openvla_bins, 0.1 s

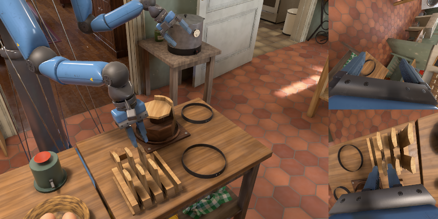R -79 96 850, 25 86 44, -85 41 -32, 26. L 82 -346 1291, 71 63 33, 66 -42 -62, 94. Base. Camera 743, -1 -82 -58

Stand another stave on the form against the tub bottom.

129 132 131 128 128 128 70 128 128 128 128 128 128 255 128 128 128
